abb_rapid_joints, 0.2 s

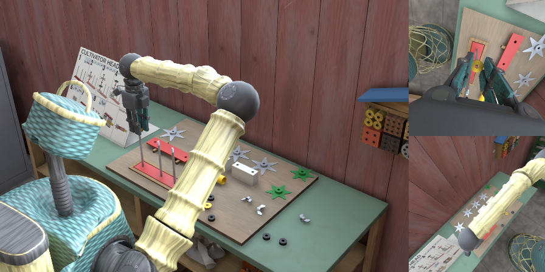R joints 128 5 79 95 -53 -82 -2, 571 235 191, 0 -1 -100, 100 -9 0, 23. Torso joints 472. Camera -588 -949 1194, 67 52 -54, 60 -80 -3
MoveAbsJ [127.7,5.4,79.0,95.3,-52.7,-81.7,-1.5], vmax, fine, tool0;
g_MoveTo 23.3;
Set_torso [472.0];

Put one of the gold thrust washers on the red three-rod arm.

MoveAbsJ [127.5,5.4,78.6,95.6,-52.9,-81.2,-1.5], vmax, fine, tool0;
g_MoveTo 15.7;
